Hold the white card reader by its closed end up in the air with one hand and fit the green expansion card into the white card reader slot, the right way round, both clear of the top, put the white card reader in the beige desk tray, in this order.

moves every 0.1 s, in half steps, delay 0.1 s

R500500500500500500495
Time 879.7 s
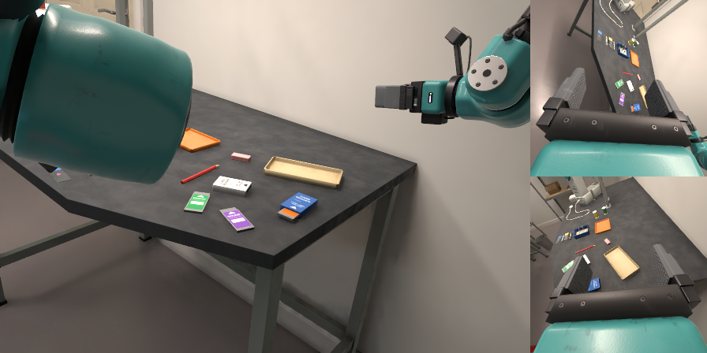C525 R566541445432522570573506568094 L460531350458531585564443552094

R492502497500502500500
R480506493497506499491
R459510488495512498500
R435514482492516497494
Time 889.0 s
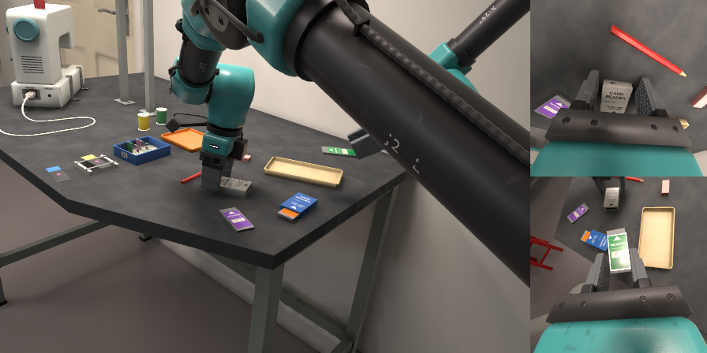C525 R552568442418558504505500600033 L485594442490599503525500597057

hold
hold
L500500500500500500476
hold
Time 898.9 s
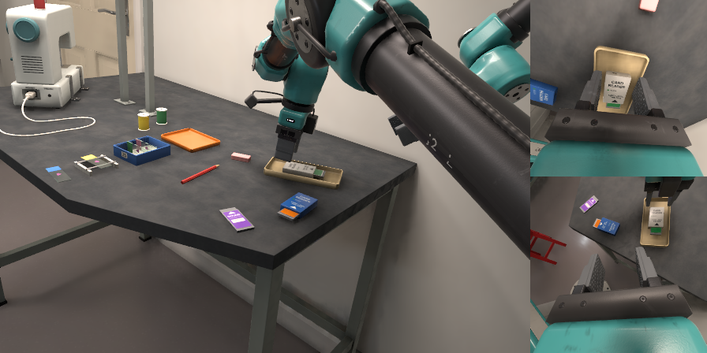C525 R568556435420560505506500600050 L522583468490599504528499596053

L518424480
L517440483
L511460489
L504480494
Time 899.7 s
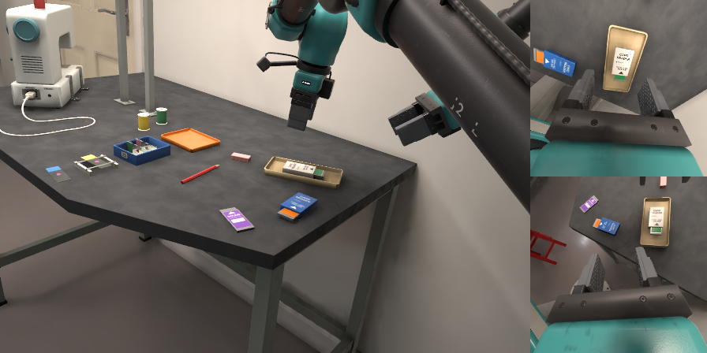C525 R568556435420560505506500600050 L526565463490599504528499596069

hold
hold
hold
hold
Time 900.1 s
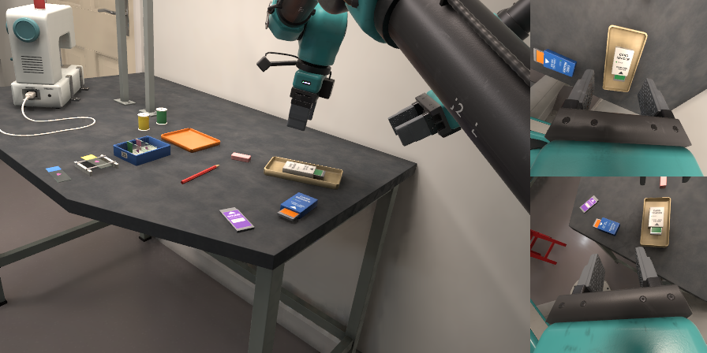C525 R569556435420560505506500600050 L526565463490599504528499596069

hold
hold
hold
hold
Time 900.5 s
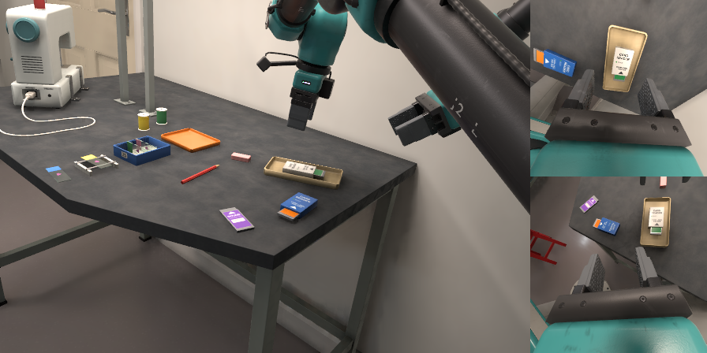C525 R569556435420560505506500600050 L526565463490599504528499596069

done
